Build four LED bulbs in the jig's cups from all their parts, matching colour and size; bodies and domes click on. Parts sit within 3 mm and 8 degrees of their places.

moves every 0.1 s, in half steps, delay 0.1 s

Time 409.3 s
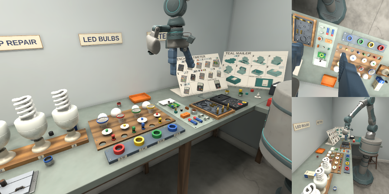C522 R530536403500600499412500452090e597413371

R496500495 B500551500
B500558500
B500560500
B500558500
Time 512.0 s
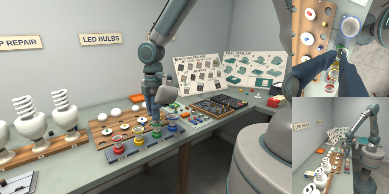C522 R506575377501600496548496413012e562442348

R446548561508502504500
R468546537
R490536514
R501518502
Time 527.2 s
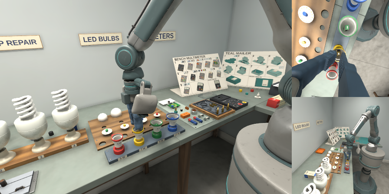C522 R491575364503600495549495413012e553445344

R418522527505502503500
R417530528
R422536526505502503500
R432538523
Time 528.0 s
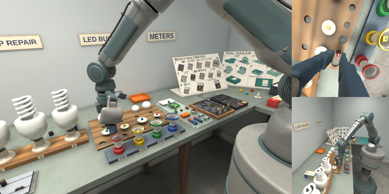C522 R463587373501600500547499412018e532463350

hold
hold
hold
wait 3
R503512497
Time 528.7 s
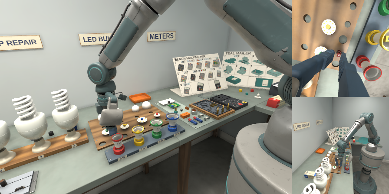C522 R463588373500600500547500412018e532463350

R503524495
R501526497
R503520501
R503510501
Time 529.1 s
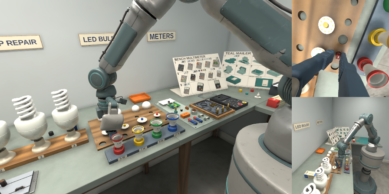C522 R463593373500600500547500412018e530465350

hold
hold
R502496499501500502490
R502498499
R502498499500500500500
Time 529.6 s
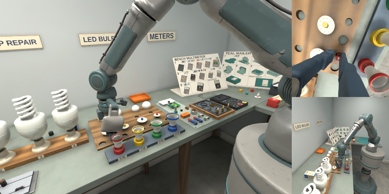C522 R463594373500600500547500412018e530466351

hold
hold
hold
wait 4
R504484499
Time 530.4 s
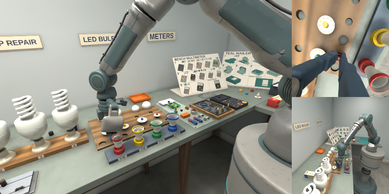C522 R463594373500600500547500412010e530466351

R504466499
R506442492
R511426480
R521422460
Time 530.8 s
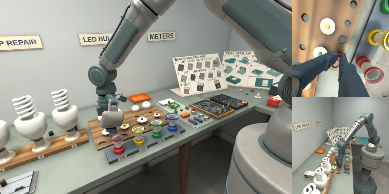C522 R463588372500600500547500412010e533462349

R530432442
R533448431498498501500
R535464430
R526486450
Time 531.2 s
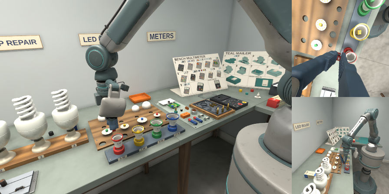C522 R469574361499600500548500412010e542452342

R516504472
R507508489
hold
hold
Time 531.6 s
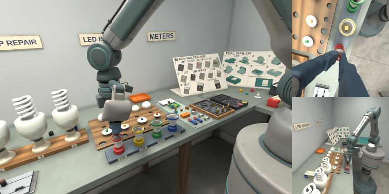C522 R472573354499600500548500412010e545449339

hold
hold
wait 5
R502508499497500499500
R503516497
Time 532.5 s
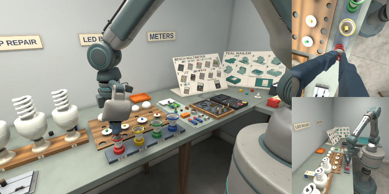C522 R473573354500600499548499412010e545449339

R504518499
R504514499498498501500
R502510499
R502508499
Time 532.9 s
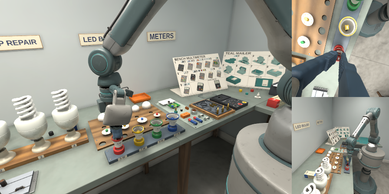C522 R473577354500600497549497413010e543451340

hold
hold
hold
R502496499500500500503
hold
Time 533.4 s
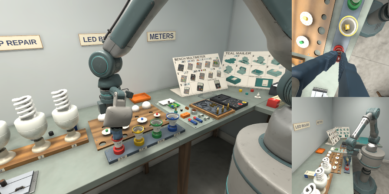C522 R473578354500600497549497413010e542452340

hold
hold
hold
hold
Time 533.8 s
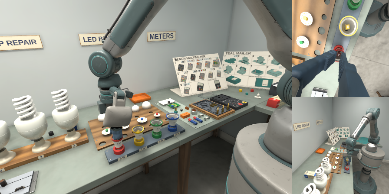C522 R473578354501600497549497413013e542452340

hold
hold
hold
R502484499
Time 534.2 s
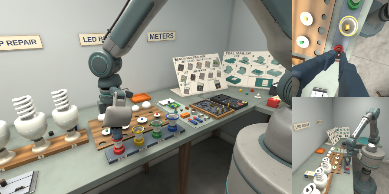C522 R473578354501600497549497413013e542452340

R498476507
R481486533503500501500
R464506559503500501521
R454524575
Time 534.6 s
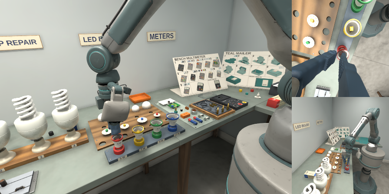C522 R470576359500600498549498413013e542452341

R453530577502500499500
R456534574
R461536564
R476532543503500501500
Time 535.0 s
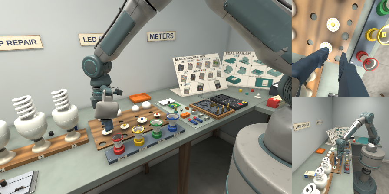C522 R459583375501600498549498413034e532462350

R488522523
R498510507
R501500502
hold
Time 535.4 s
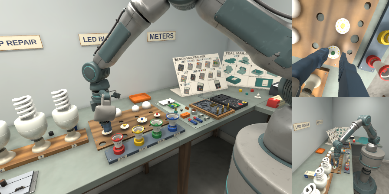C522 R456588380501600499549499413034e528468353

hold
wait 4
R502512499
R503526497501502502500
R504526499
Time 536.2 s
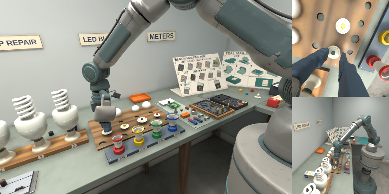C522 R456589380500600499549499413034e528469354

R502516499
R502508499
hold
hold
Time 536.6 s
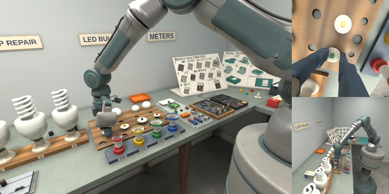C522 R456594380500600499548500412034e526471354

R504496499500500500491
hold
hold
hold
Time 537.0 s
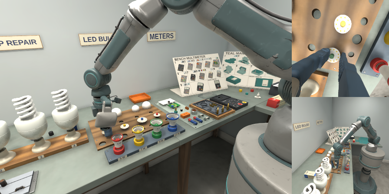C522 R456594379500600500548500412028e526471354

hold
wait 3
R504480499
R510462499
R532444494
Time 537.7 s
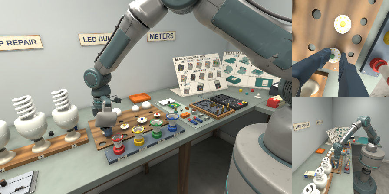C522 R456592379500600499548500412028e527470354

R558436490
R583444485499500498500
R599460482497500497500
R603472481
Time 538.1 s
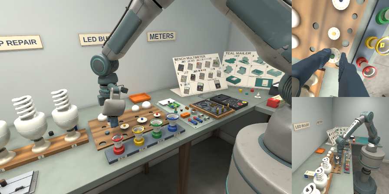C522 R467581378499600500548500412028e537458351

R605478482497500497500
R607480481
R607480481497500497500
R605480480497500497500
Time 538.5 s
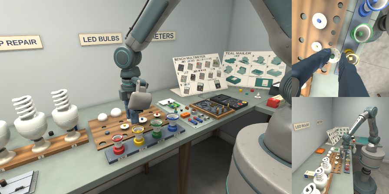C522 R489576374500600498548498412028e552447348

R597484482497500497500
R572494488
R544502493
R520504496
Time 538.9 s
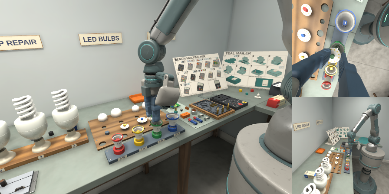C522 R509573371501600496548496412028e565440345

hold
hold
hold
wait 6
R504504499499498498500
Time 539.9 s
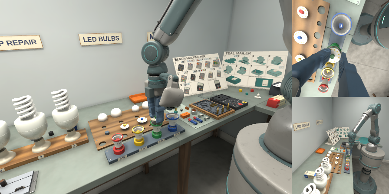C522 R511574370502600496548495412028e566439344

R504508499
R502510499
R502508499
R504506499
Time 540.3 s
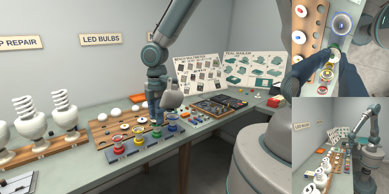C522 R511576370503600496549495413028e564440345

R504504499
hold
R502498499500500500510
R502498499500500500505
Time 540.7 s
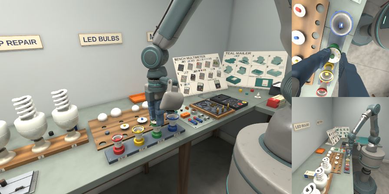C522 R512577370503600496549495413028e564441346

hold
hold
hold
hold
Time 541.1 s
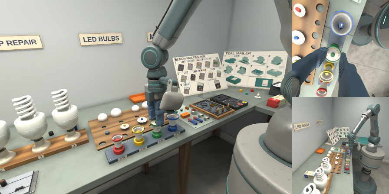C522 R512578370503600496549494413038e563441346

hold
hold
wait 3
R498486507
R493476519
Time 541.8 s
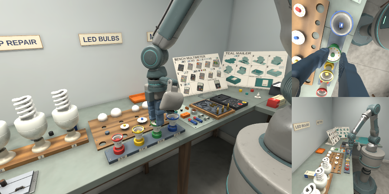C522 R512578370503600496549494413033e563441346

R479482548503500501500
R463496576505500503503
R453508592505500503500
R454518594506500505500
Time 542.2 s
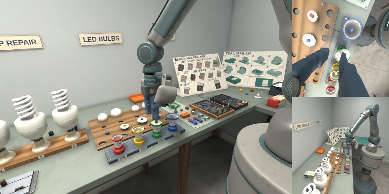C522 R506575380503600497549496413033e561442349

R461534583
R469550568505500503500
R481550541
R493538517
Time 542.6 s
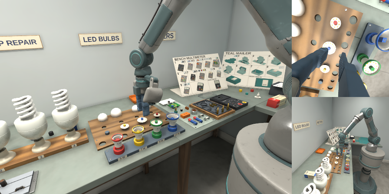C522 R497582398501600499549499413036e552451361

R501518502
hold
hold
hold
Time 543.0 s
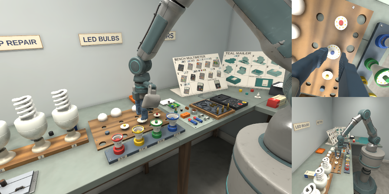C522 R496588400500600500549500413036e549454363

hold
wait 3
R504514499
R504526499501502502500
R502526499
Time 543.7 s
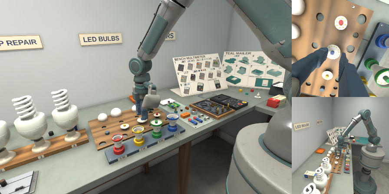C522 R496589400500600500549500413036e548455363

R502518499
R502508499
hold
hold
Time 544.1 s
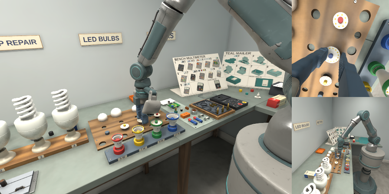C522 R496594400500600501548501412036e546457365

R502498499500500500491
hold
hold
hold
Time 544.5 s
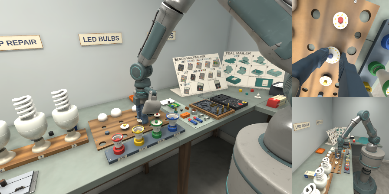C522 R496594400500600501548501412031e546457365

hold
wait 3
R504482499
R507464496
R521442487
